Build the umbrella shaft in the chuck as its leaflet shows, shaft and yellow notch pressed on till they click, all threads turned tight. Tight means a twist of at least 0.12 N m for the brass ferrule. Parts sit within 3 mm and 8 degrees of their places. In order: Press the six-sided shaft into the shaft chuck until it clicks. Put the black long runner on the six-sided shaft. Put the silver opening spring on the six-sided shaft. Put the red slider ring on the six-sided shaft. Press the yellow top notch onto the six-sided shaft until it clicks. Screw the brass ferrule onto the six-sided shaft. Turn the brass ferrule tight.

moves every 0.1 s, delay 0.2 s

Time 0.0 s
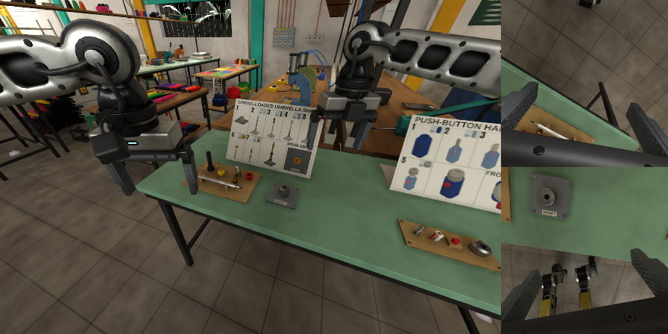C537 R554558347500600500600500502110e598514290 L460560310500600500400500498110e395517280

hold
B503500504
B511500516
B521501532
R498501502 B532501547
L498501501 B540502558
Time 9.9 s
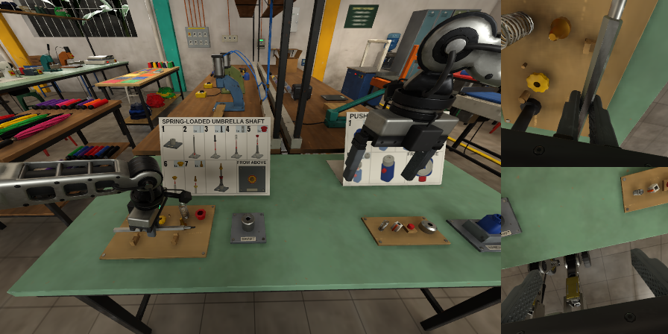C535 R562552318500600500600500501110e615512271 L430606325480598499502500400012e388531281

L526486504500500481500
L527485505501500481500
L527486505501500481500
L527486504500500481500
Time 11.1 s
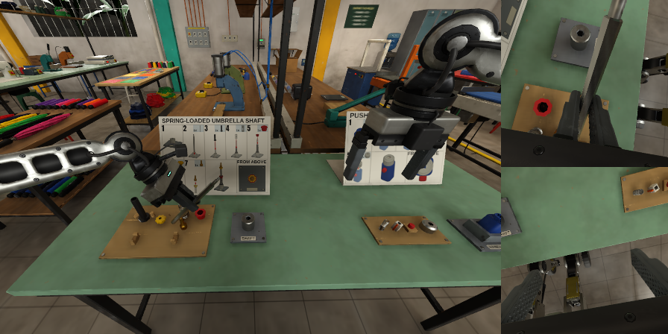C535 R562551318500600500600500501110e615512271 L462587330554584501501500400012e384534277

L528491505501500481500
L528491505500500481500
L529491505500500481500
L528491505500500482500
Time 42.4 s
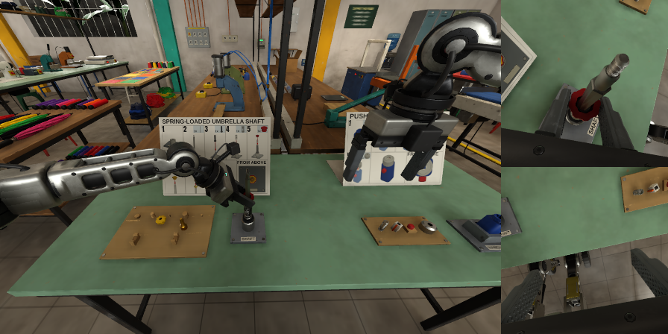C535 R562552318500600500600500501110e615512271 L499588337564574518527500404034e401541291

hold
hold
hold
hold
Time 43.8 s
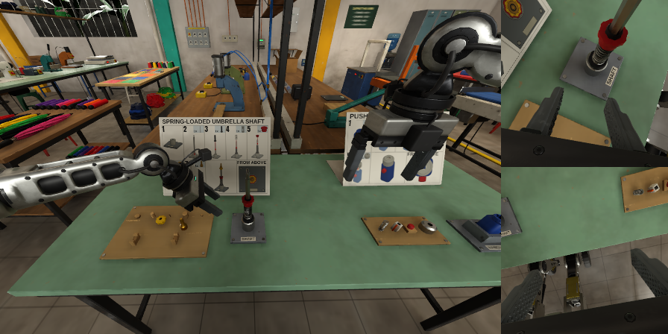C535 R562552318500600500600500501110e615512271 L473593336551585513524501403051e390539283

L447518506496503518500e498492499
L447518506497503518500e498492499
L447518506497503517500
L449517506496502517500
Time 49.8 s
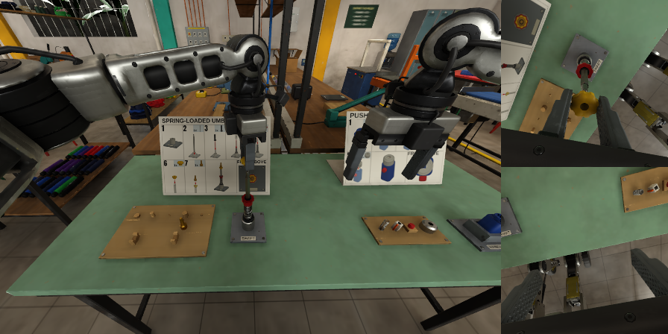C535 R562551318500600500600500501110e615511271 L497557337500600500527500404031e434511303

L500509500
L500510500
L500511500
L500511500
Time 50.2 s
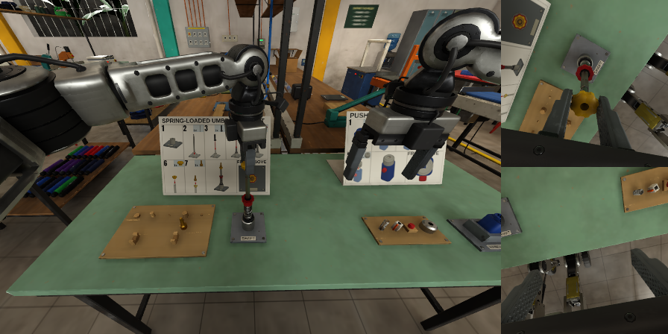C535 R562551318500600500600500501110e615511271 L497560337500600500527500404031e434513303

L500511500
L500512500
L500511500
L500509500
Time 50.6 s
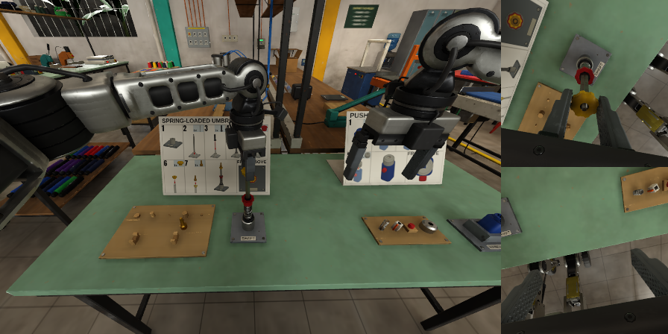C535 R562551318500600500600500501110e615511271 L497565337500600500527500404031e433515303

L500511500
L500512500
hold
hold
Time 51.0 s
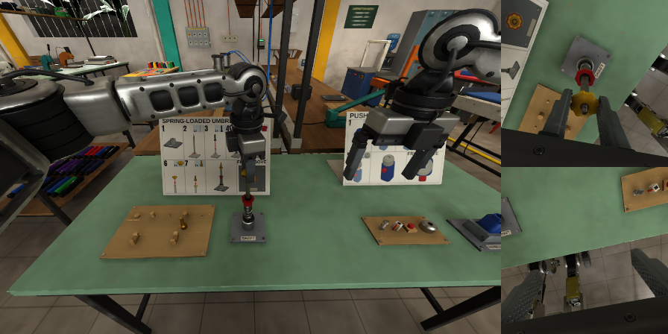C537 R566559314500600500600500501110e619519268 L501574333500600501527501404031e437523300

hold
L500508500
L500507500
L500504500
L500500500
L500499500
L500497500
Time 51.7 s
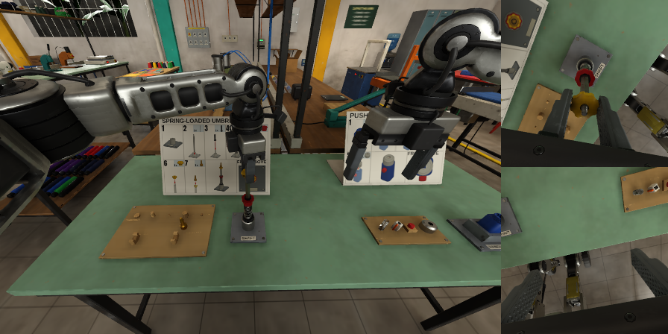C537 R566558314500600500600500501110e619519268 L501574333500600501527501404031e437523300

hold
hold
L500500500
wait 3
L500500500500500500517
hold
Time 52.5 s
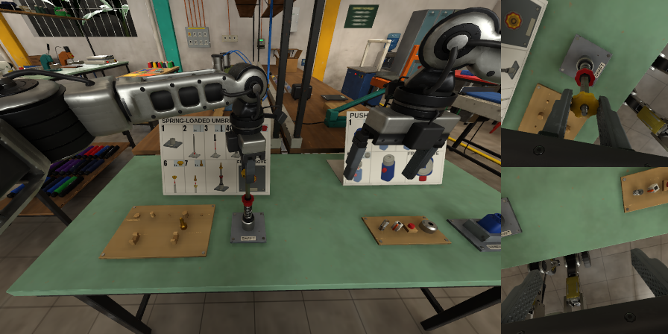C535 R562551318500600500600500501110e615511271 L497567337500600501527501404031e433516304

hold
hold
L500497500
L499489500
L495484499500498500500
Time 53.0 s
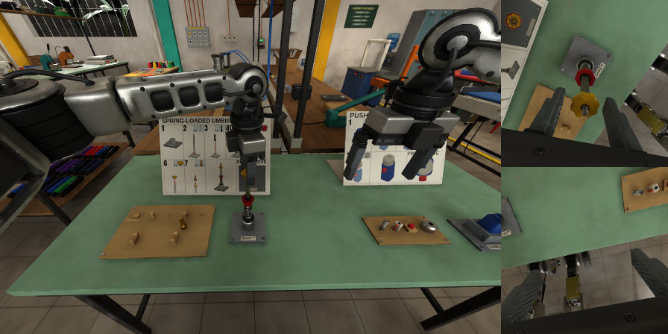C535 R562551318500600500600500501110e615511271 L497567337500600501527501404048e433516303

L486487499500494500500
L475498499500490500497
L464513500499486500500
L457526500499484500500
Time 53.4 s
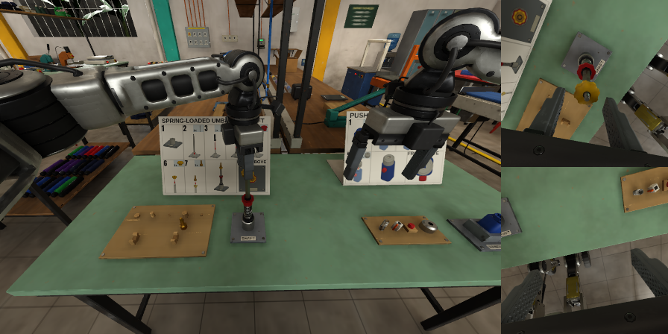C535 R562551318500600500600500501110e615511271 L494561337500600501531501405048e431514303

L454532499500483500500
L455534498500482500500
L458537499500482500500
L462539499500483500497
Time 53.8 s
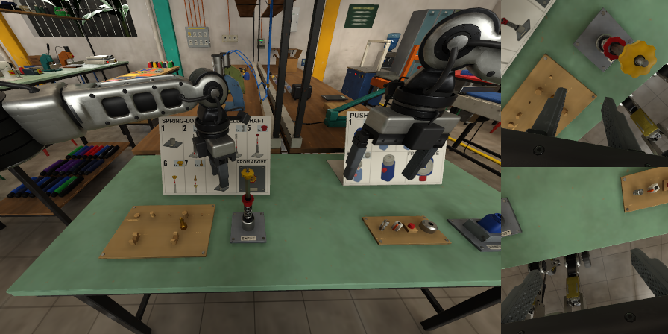C535 R562551318500600500600500501110e615511271 L477570336500600500552500414045e415518299

L463540499500483500500
L464540499500482500500
L464541499500483500500
L468536500500485500500
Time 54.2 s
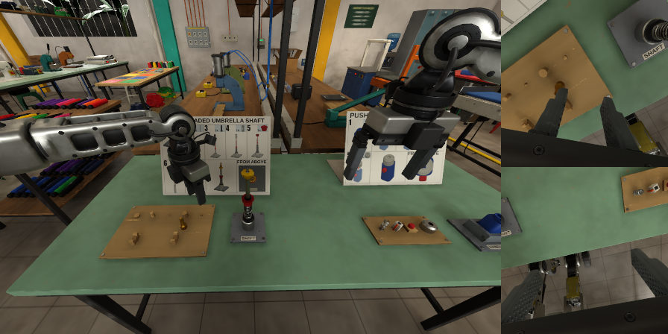C535 R562551318500600500600500501110e615511271 L460587336500600500573500431042e402526293

L477526500500489500500
L487515500500493500500
L495507499
L499501500
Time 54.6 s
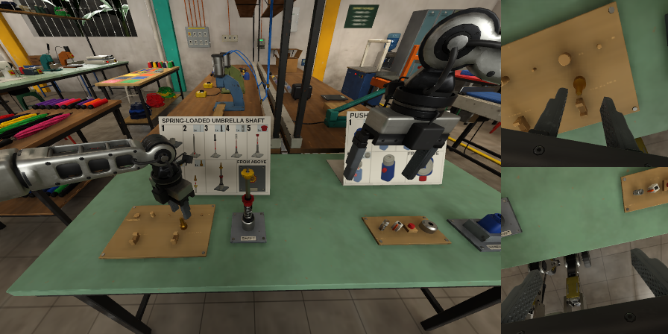C535 R562551318500600500600500501110e615511271 L446602336500600500586500449042e395533287

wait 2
L500500500
hold
L500503500
L500508500
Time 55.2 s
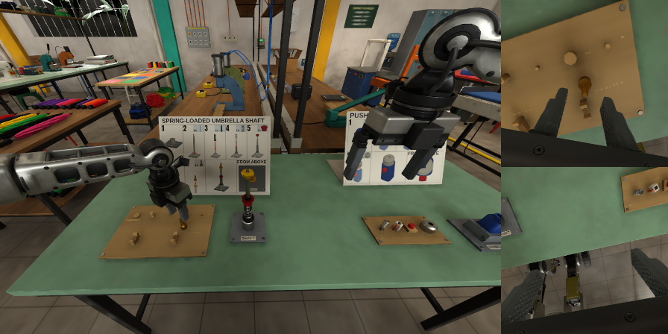C535 R562551318500600500600500501110e615511271 L445604336500600500587500451042e394534287

L500516500500500501500e504504503
L500523500e505505504
L501525500e505510503
L501522500e504511502
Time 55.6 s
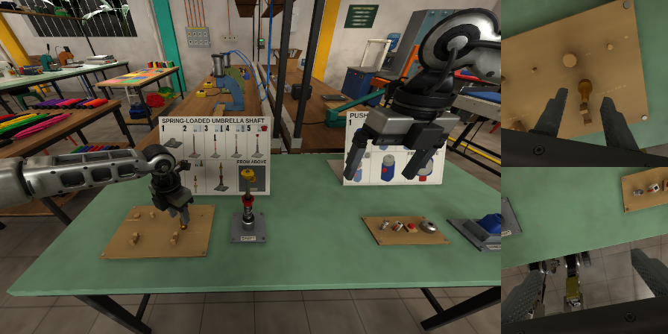C535 R562551318500600500600500501110e615511271 L445608336500600500587500451042e395535287

L500515500
L500510500
hold
hold
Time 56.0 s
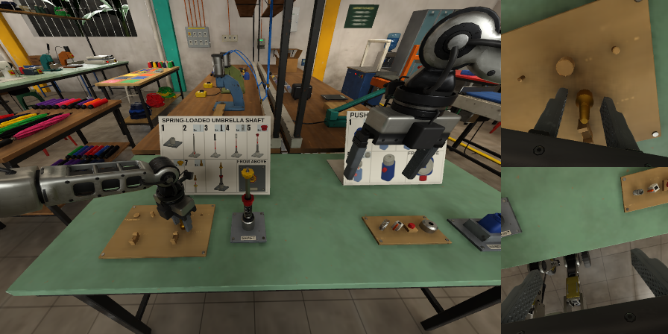C535 R562551318500600500600500501110e615511271 L445617336499600500587501451042e396538288

L500500500500500500460
L500500500500500500460
L500500500500500500463
hold
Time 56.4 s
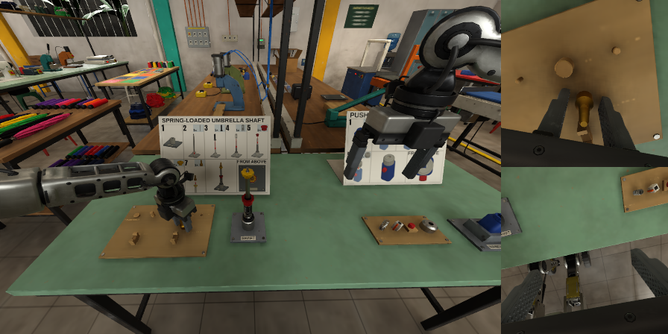C535 R562551318500600500600500501110e615511271 L445617336499600500587501451022e397539288

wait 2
L500495500
L501487500
L506476500500497500500
L512466501500493500500
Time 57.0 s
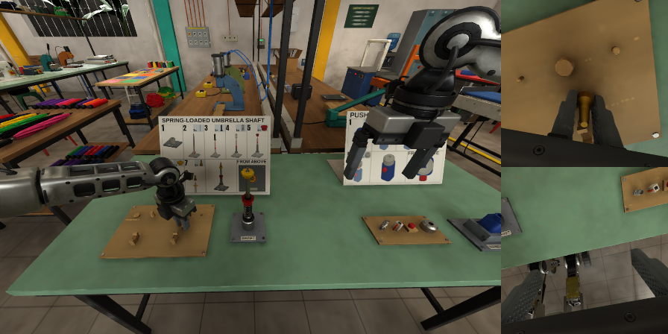C535 R562551318500600500600500501110e615511271 L445616336500600500587501451019e396538288

L520460501500489500500
L526458501499486500500
L530458500499484500500
L532457501500483500500
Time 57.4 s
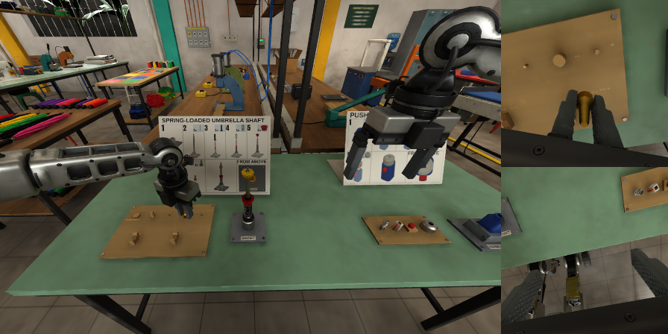C535 R562551318500600500600500501110e615511271 L452601336500600500593500462019e397533289

L532457501500483500500
L531457501500483500500e521477511
L530458500500484500500
L531458500500484500500
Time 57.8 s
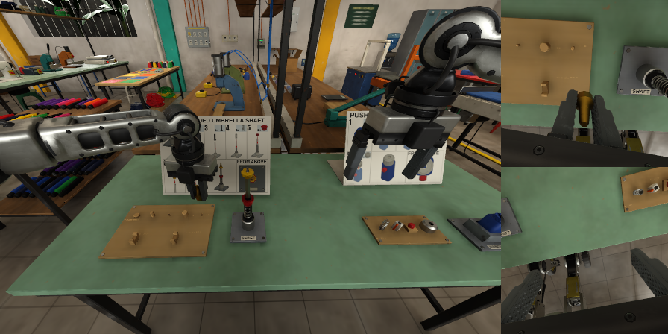C535 R562551318500600500600500501110e615511271 L465582336500600500599500487019e405526295

L532458501500483500500
L532458501500483500500
L531465501500485500500
L531474501500488500500
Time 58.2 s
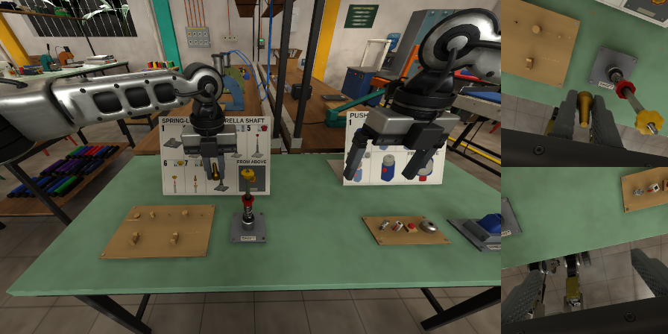C535 R562551318500600500600500501110e615511271 L479564336500600500599500512019e416516299

L530488501500493500500
L528500501
L520506500500499499500
L512505500
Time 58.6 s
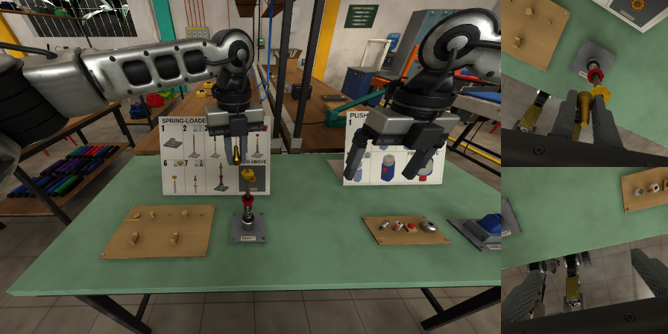C535 R562551318500600500600500501110e615511271 L491555337499600500596501527019e429510301

L506502500
hold
hold
hold
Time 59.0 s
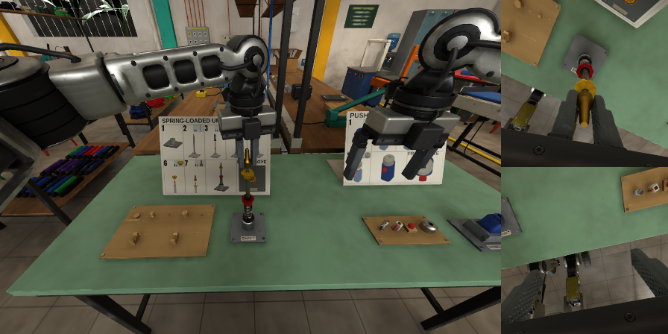C535 R562551318500600500600500501110e615511271 L497557337500600500596500528019e434511302

L499501501
L500502501
L500505500500500501500
L500506500
L500507500
L500506500
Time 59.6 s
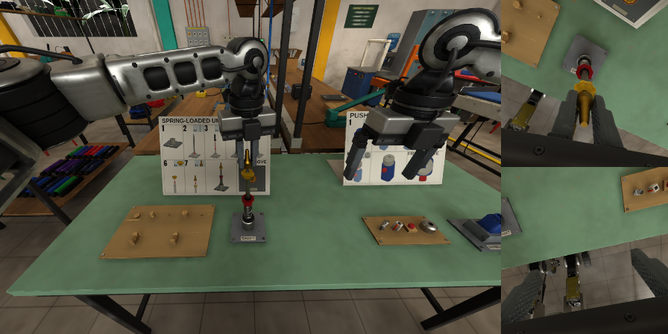C535 R562551318500600500600500501110e615511271 L497558337500600500596500527019e434511303

L500505500
L500503500500504500500
L500502500500521500500
L500501501500540500500
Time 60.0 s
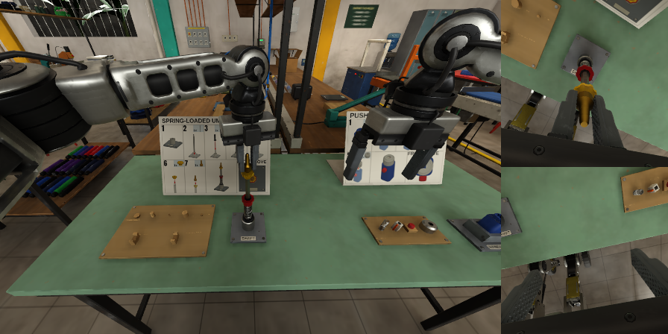C535 R562551318500600500600500501110e615511271 L497560337499600500596501527019e434512303

L500501501500550500500
L500501500500552500500
L500501500500552500500
L500501501500551500500
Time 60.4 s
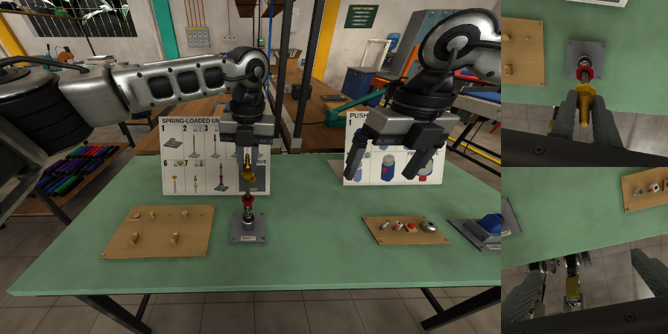C535 R562551318500600500600500501110e615511271 L497561337499600500598501478019e434514303

L500501501500551500500
L500501500500551500500
L500501500500551500500
L500501501500551500500
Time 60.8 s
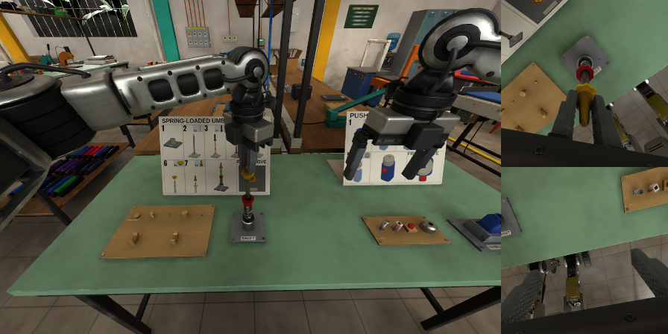C535 R562551318500600500600500501110e615511271 L497561337500600500555501416019e434515304

L500501501500551500500
L500501500500552500500
L500501500500552500500
L500501500500551500500
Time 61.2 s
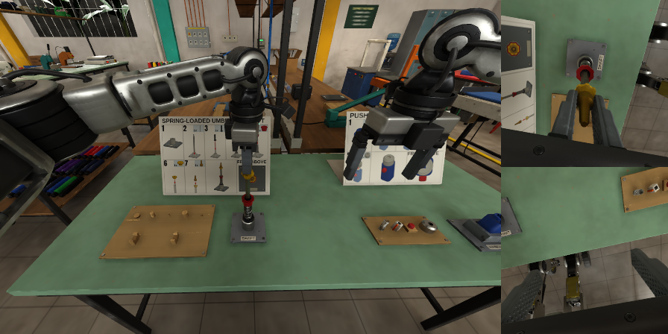C535 R562551318500600500600500501110e615511271 L497561337500600501481501402019e434517304

L500501500500551500500
L500501500500551500500
L500501500499551500500
L500501500500551500500
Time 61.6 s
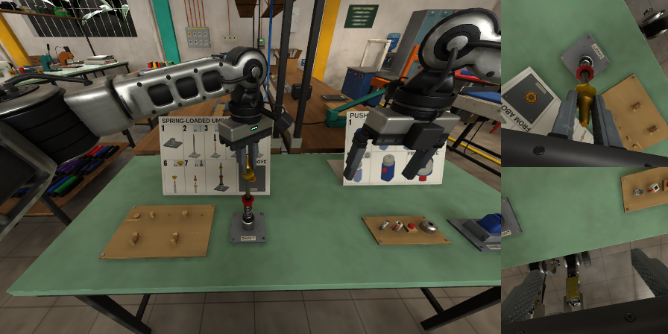C535 R562551318500600500600500501110e615511271 L497561337501600501418501443019e434518304

L500501500500552500500
L500501500500552500500
L500501500500551500500
L500501500500548500500
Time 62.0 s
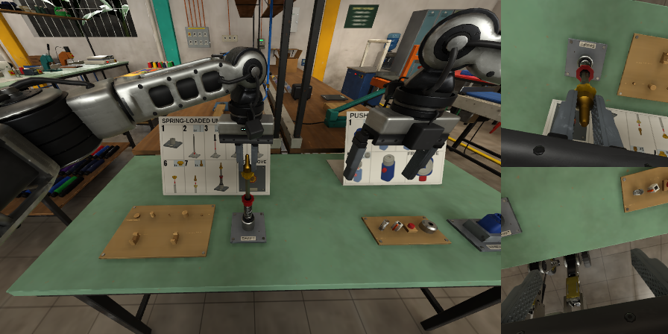C535 R562551318500600500600500501110e615511271 L497561337501600500400501506019e434519304

L500501500500530500500
L500501500500511500500
hold
hold
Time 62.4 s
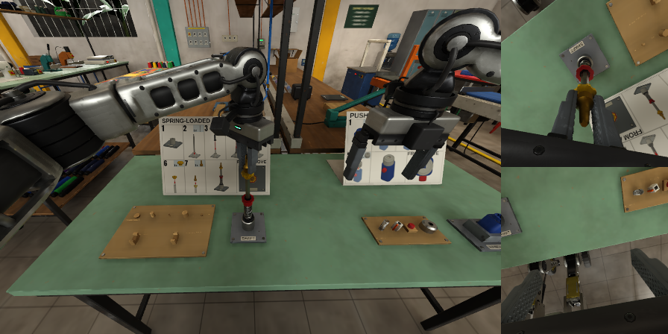C535 R562551318500600500600500501110e615511271 L497561337501600499430501571019e434520304

L500501500500499500512
hold
hold
hold
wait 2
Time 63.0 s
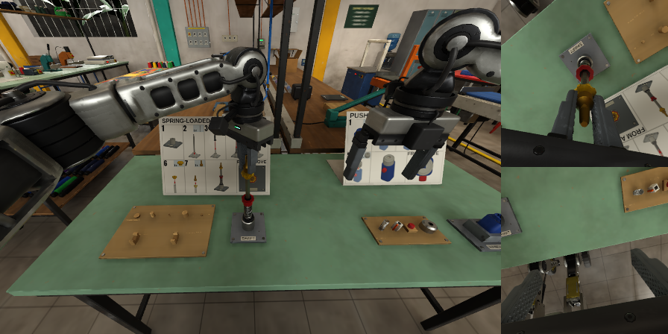C535 R562551318500600500600500501110e615511271 L497561337501600499431501573019e434520304

L500500500500496500500
L500499500500478500500
L500499500500458500500
L500499500500448500500
